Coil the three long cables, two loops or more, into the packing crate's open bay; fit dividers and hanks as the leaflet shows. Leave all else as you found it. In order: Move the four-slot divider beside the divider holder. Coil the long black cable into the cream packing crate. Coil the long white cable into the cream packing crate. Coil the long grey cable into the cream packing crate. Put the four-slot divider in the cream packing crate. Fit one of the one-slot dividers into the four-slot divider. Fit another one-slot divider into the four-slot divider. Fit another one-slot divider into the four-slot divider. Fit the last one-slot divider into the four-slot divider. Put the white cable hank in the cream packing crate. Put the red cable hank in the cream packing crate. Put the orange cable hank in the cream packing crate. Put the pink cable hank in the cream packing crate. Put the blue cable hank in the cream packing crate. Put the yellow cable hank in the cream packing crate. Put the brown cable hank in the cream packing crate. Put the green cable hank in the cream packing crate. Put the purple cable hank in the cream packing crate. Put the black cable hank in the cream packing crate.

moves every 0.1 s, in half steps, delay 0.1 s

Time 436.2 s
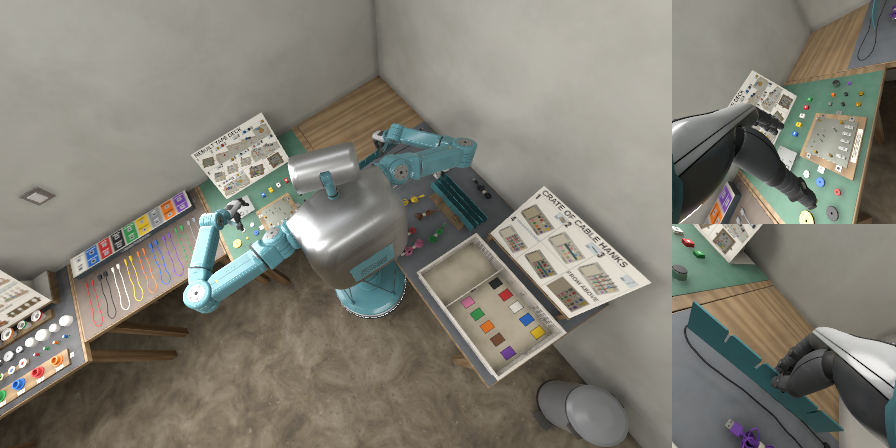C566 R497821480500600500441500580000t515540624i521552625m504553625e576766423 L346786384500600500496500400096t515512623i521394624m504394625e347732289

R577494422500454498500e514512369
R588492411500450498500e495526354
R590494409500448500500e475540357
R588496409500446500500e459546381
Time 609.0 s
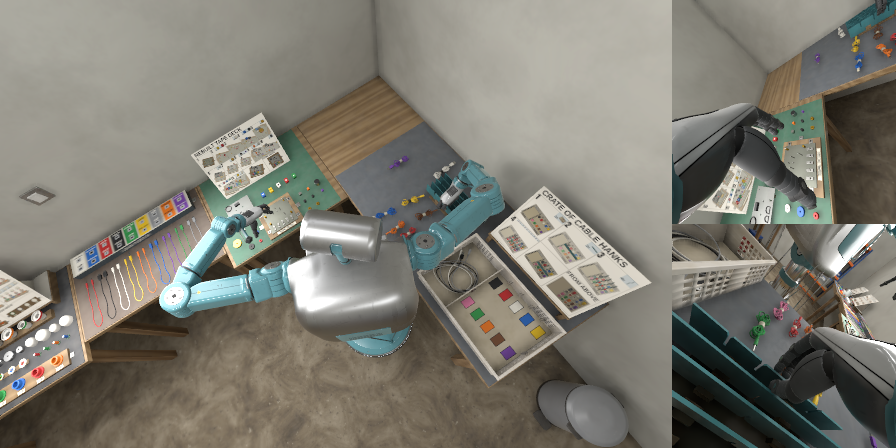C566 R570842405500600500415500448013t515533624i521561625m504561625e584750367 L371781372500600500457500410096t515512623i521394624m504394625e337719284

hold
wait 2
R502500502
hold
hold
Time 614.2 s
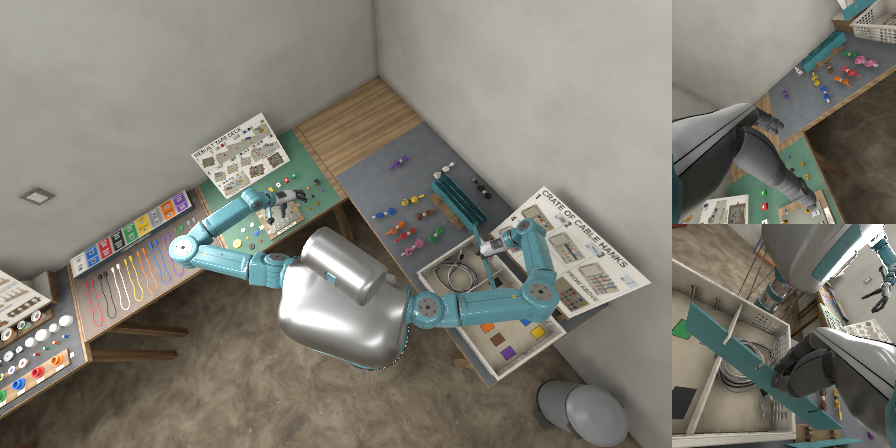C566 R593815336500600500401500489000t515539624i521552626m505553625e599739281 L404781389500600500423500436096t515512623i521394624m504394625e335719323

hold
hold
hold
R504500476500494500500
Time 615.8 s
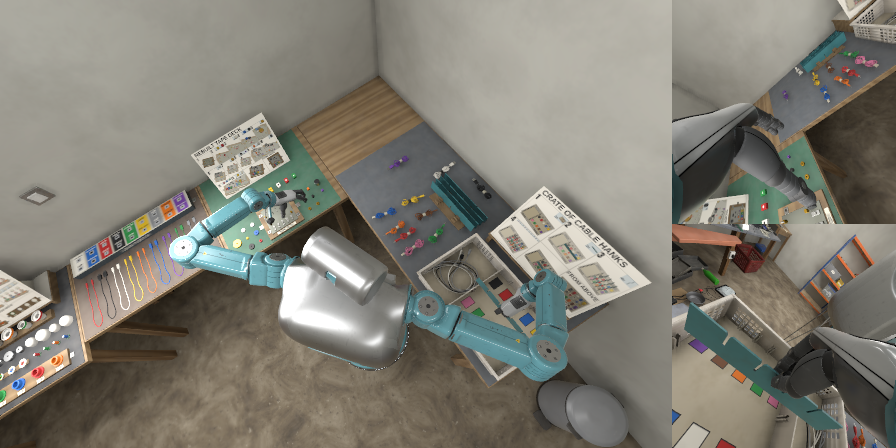C566 R603817282499600502414500450000t515539624i521552626m505553625e592737244 L404781388500600500423500436096t515512623i521394624m504394625e336719323

R501506492500498500500
hold
Rt502514495
hold
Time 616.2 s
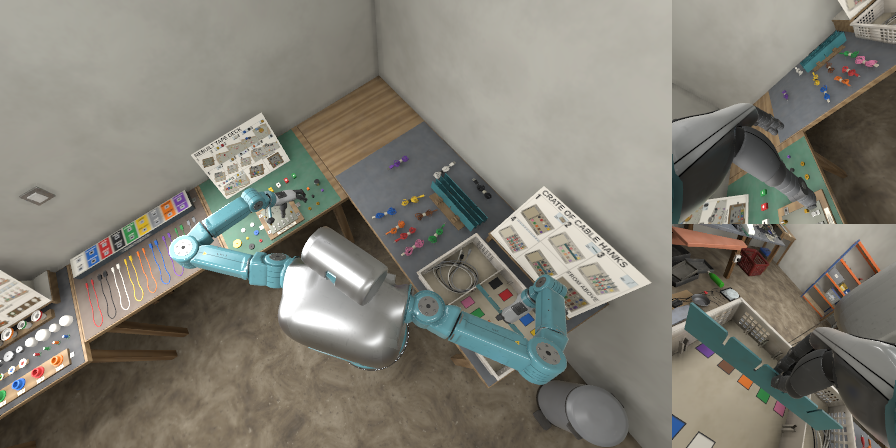C566 R603819279499600502415500448000t515539624i521552626m505553625e592737242 L404781389500600500423500436096t515512623i521394624m504394625e336719323

hold
R500500502
hold
R500500502
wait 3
R502502498496502506500
R504506496495504510500
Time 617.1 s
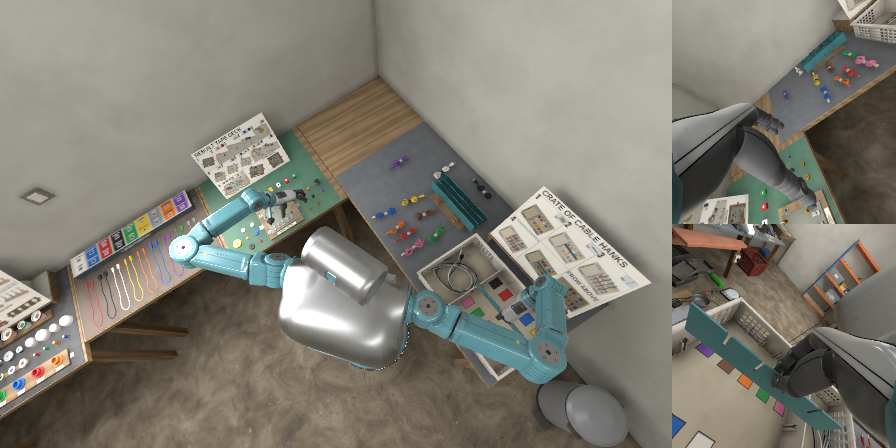C566 R603819279499600502415500448000t516539624i521552626m505553625e592737243 L404781388500600500423500436096t515512623i521394624m504394625e335719323

R504512498
R502516500
R500516500
R500516498
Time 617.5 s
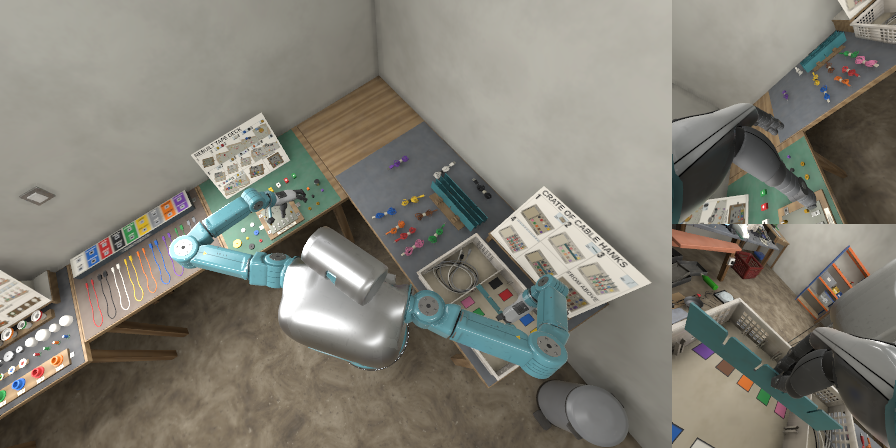C566 R604822279494600499414495449000t516539624i521552626m505553625e593738246 L404781389500600500423500436096t515512623i521394624m504394625e335719323

R502510498
R504504496
R504502496
R502504498
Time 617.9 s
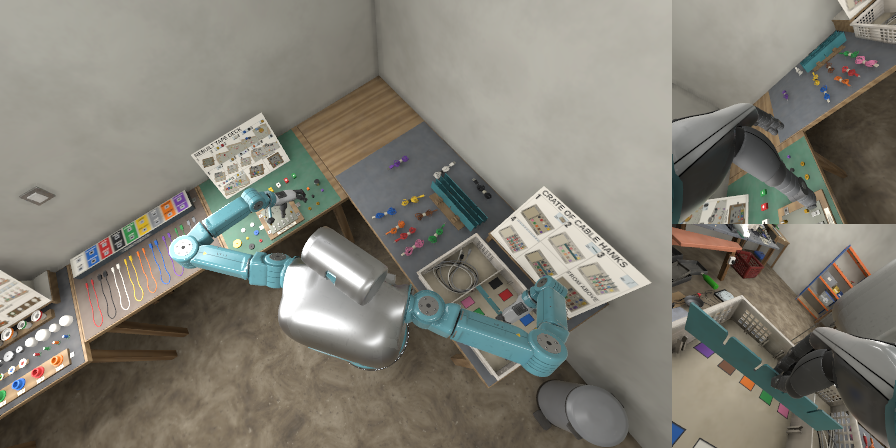C566 R604824278494600500414495449000t516539624i521552626m505553625e594738247 L404781389500600500423500436096t515512623i521394624m504394625e336719323

R500506500
R500510500498500500500
R500512500
R498512500
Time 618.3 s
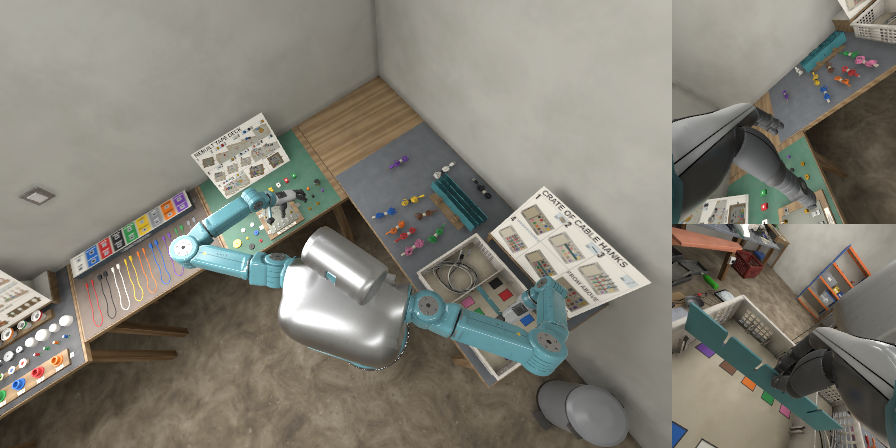C566 R604825278494600499414495449000t516539624i521552626m505553625e594738248 L404781389500600500423500436096t515512623i521394624m504394625e336719323

R498514502498500498500
R500514502
R500510502
hold
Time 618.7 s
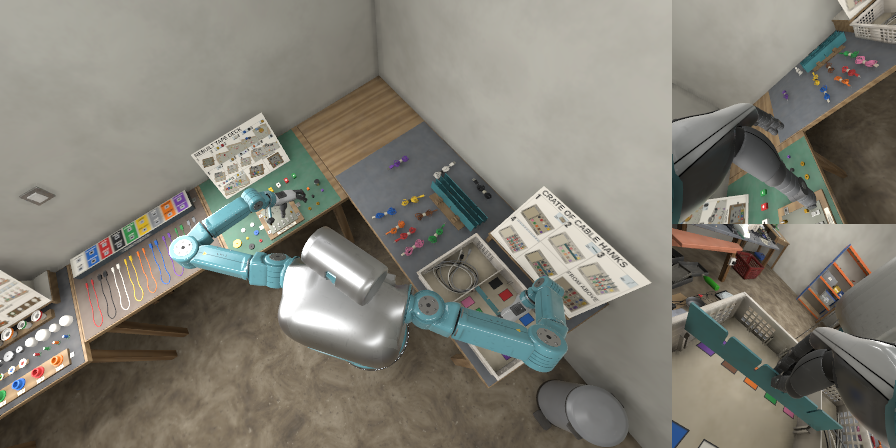C566 R604828278495600498414495449000t516539624i521552626m505553625e595738251 L404781388500600500423500436096t515512623i521394624m504394625e336719323

hold
hold
R500506500
R500514500
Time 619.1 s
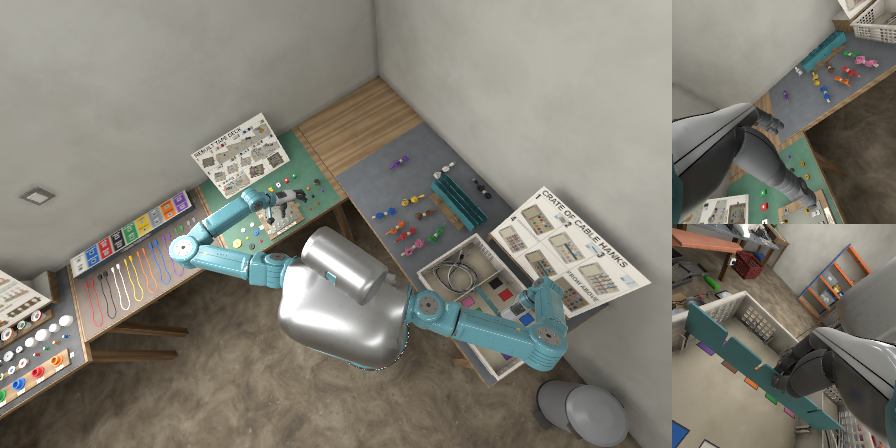C566 R604829278495600498414494449000t516539624i521552626m505553625e595738251 L404781388500600500423500436096t515512623i521394624m504394625e336719323

R500520500
R500524498
R500528500
R500530500
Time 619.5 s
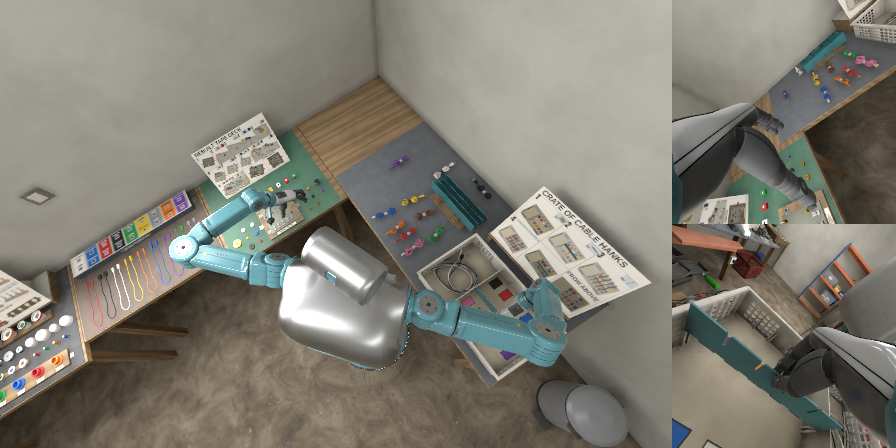C566 R604834278495600498414494449000t516539624i521552626m505553625e596739254 L404781388500600500423500436096t515512623i521394624m504394625e335719323

R500534500
R500534500
R500530500
R500524500
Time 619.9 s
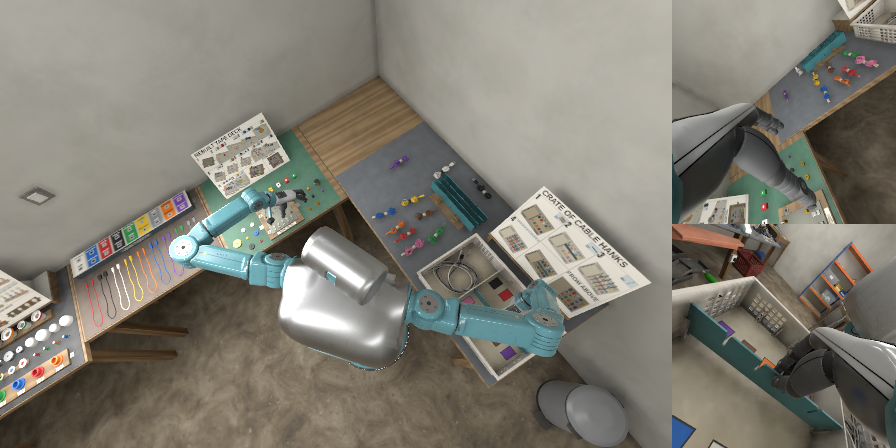C566 R604841278495600498414494449000t516539624i521552626m505553625e597741260 L404781389500600500423500436096t515512623i521394624m504394625e336719323

R500514500
hold
hold
Rt502511496i499492497m500497499
Rt501504499i500497499m500499500
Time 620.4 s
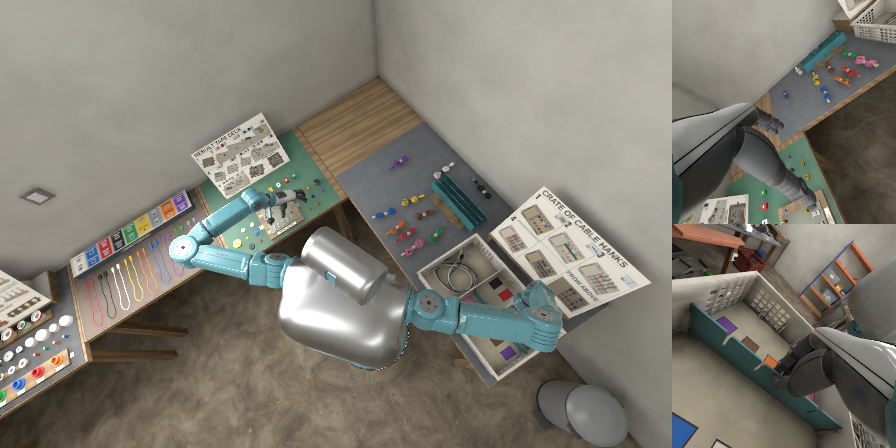C566 R604843278495600498414494449000t516539624i521552626m505553625e598742262 L404781388500600500423500436096t515512623i521394624m504394625e335719323

Rt500499500i500501500m500501500
Rt500499500i500501500
Rt500498500i500502500m500502500
R500498500t500498500i500502500m500503500
R500492500t500495500i500506500m500506500
R500482500i500506500
R500462500t500498500
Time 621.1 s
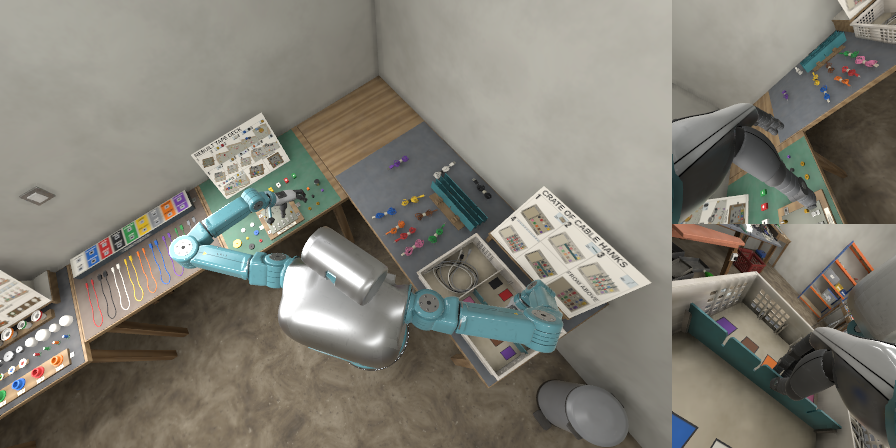C566 R604843278495600498414495449004t515536624i522555626m504556625e598742262 L404781389500600500423500436096t515512623i521394624m504394625e335719323

R498440500t500499500
R496416502
R491404509
R483408515
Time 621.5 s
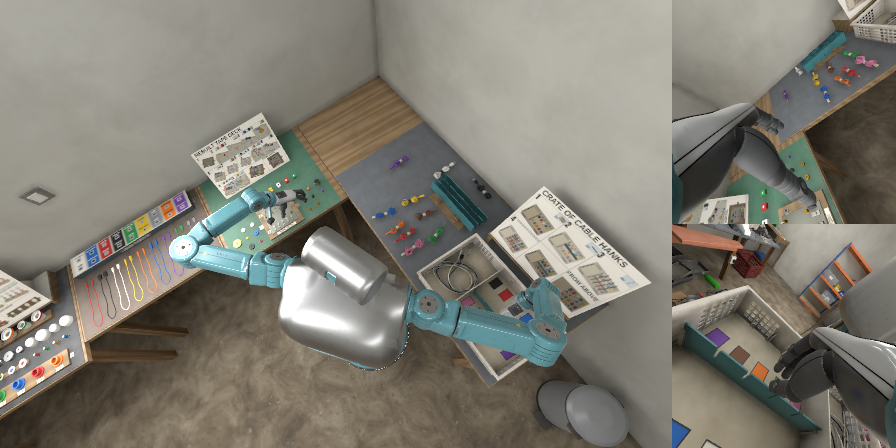C566 R604833278495600498414495449012t515533624i522561626m504561625e596738252 L404781389500600500423500436096t515512623i521394624m504394625e335719323

R479426518
R485456511
hold
hold
